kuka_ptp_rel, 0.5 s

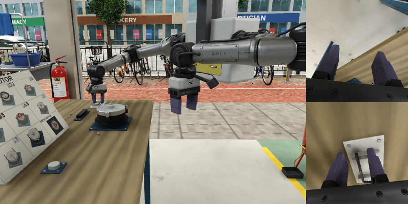R joints 53 74 -68 100 78 -79 151, 454 -475 37, 0 0 -100, 82 -58 0, 36. L joints 94 57 -97 128 90 -86 -14, 406 234 169, 0 0 -100, 100 9 0, 60. Torso joints 333. Base. Camera 886 799 399, -52 -81 -27, -84 54 -1

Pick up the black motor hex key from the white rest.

R: PTP_REL {A1 -0.56, A2 -0.27, A3 -0.21, A4 -0.34, A5 -0.36, A6 0.67, A7 0.03}
R: GRIP(0.0)
